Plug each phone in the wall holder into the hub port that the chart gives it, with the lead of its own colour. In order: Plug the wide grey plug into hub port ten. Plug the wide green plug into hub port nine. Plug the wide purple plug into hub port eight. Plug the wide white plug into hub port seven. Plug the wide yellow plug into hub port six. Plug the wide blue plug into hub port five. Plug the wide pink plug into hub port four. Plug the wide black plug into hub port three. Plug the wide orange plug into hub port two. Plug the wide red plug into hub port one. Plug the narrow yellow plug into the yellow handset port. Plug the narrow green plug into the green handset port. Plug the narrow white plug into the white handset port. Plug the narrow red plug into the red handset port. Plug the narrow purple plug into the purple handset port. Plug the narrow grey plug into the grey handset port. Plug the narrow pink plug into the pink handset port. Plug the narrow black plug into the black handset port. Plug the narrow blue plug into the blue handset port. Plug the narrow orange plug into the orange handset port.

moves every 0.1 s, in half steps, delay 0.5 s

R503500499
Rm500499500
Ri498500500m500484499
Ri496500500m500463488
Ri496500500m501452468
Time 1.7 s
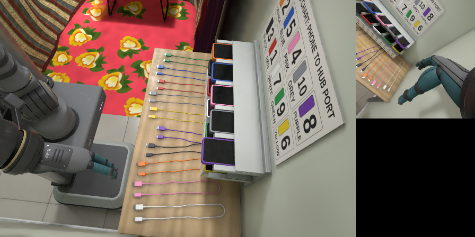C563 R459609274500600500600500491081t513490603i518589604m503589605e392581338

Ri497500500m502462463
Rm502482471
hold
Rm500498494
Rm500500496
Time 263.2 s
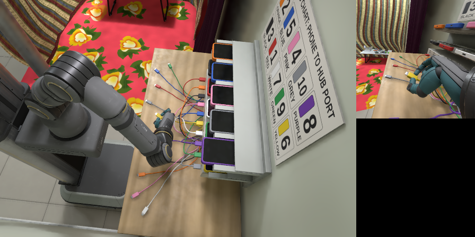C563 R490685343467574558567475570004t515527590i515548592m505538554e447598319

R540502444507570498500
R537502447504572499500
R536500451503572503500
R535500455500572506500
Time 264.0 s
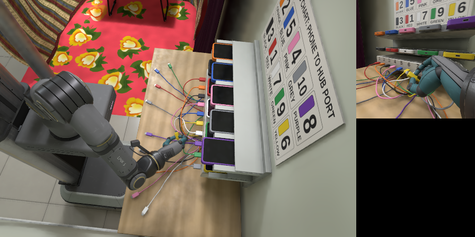C563 R506684323527558577592460498003t516527591i515548592m505537553e443600309

R522492467502568518500
R521490471504566518500
R517490474504564518500
R514488477507562517500
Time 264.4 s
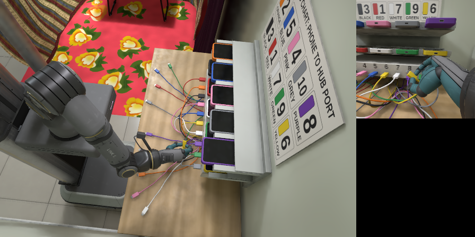C563 R513683315553560561585465461003t516527591i515548592m505537553e440595313

R511488481507558517500
R510486484509554516500
R507486486510550514500
R505484487511548512500
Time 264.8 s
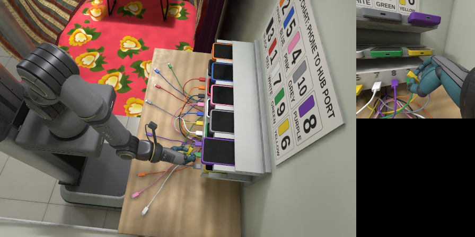C563 R517682308566564538566473430003t516527591i515548592m505537553e437591320

R500484487511548512500
R495482490513548513500
R491482490513548513500
R486480493515548512500
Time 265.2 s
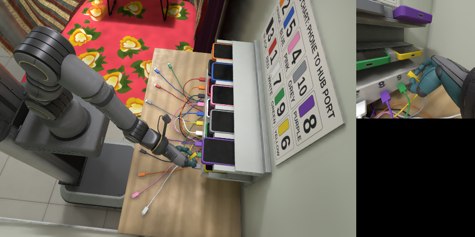C563 R519681303569570518541482411003t516527591i515548592m505537553e435588327

R483478494516550510500
R483474494516548510500
R496474494512534508500
R510476495507518504500
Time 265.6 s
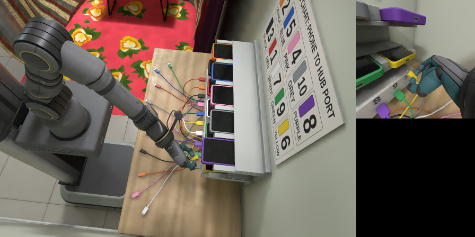C563 R519678301567574503516489402003t516527591i515548592m505537553e433587332

R514482496t500505497i501495497
Rt500503498i501497498
hold
Rm500500501
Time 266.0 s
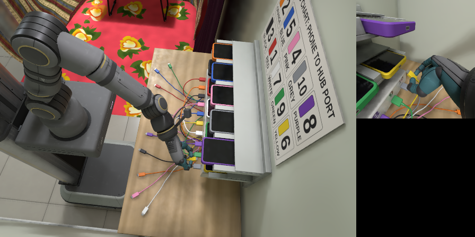C563 R516675299563577492489498401003t516527591i515548592m505537553e432586334

R501500498i500497499
hold
hold
hold
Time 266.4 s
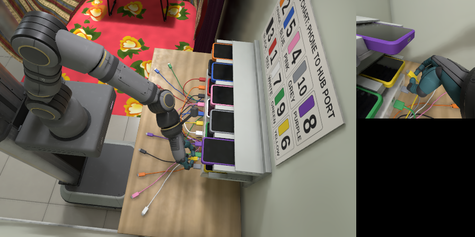C563 R517671299560579489481501402003t516527590i515548591m505537553e432586334

R505504498497498501500
R507508498495496502500
R511512498494494504500
R511514498494492504500
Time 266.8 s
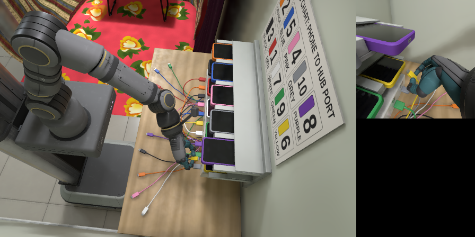C563 R517671299561579489481501402004t516527590i515549592m505537554e432586334

R514514496494492504500
R511512498494492504500
R510508497495494502500
hold
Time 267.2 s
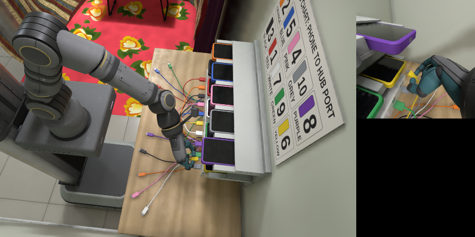C563 R518672299560579489482500402004t516527590i515549592m505537554e433586334

hold
hold
R500500500
hold
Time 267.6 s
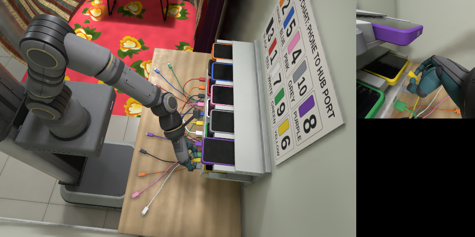C563 R520674298558580489486496401004t516527590i515549592m505537554e435588334

hold
R500498500
R497496501
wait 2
R500498500
hold
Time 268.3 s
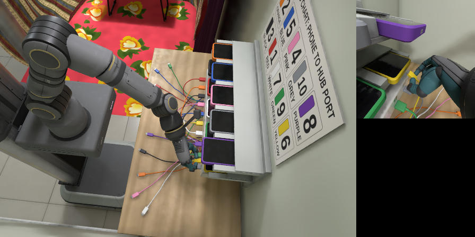C563 R520675298558580488488494401004t516527590i515549592m505537554e436588334

hold
R503498499
R507498498
R509500499
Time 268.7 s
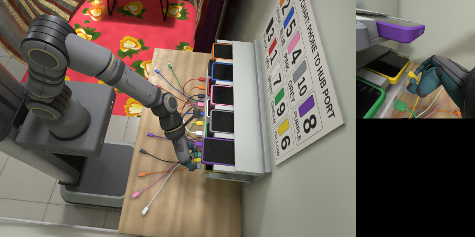C563 R520674298558580488488494401004t516527590i515549592m505537554e436588334

R509500499
R505496498
R505490498
R503486499
R502484501t501504499i501495498
R503486499t501505499i501494497
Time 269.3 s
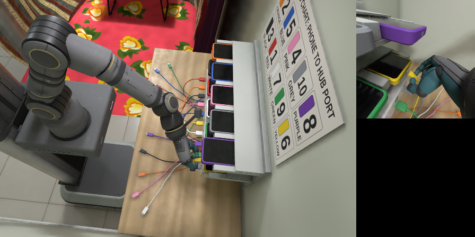C563 R521674298558580488488494401004t516527590i515549592m505537554e436588334

R503486497t501506498m500500499
R505488498i501493496
R504490499t502508497
R506492500i502492496
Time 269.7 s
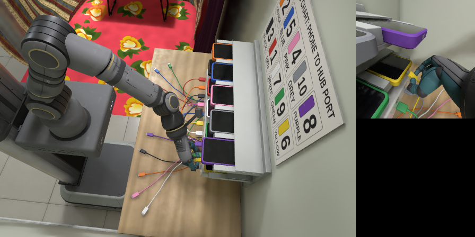C563 R521673298558580488488494401004t515527590i515549592m505537554e436588334

hold
hold
hold
hold
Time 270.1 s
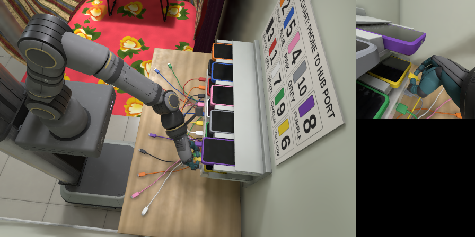C563 R521671298558581488488494401004t515527591i515548592m505537553e435587334

R498502499
R494502500
R487504500
R485504499t502507497i500493496
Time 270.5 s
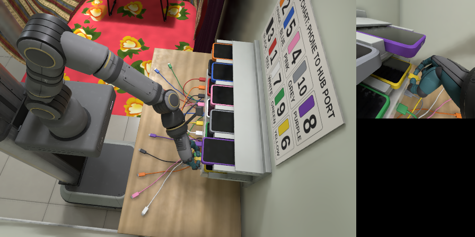C563 R521670298558581488488494401003t515527590i517548592m505537553e434587334

Rt501504498i499496497
Ri499497498
Rm500500501
Rt500504498
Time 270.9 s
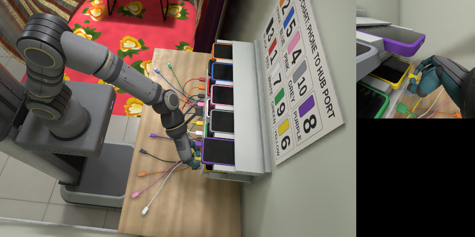C563 R521671298558580489488494401003t516527591i517548592m505537553e434587334

hold
hold
R503500499505492498500
R503502497508486494500
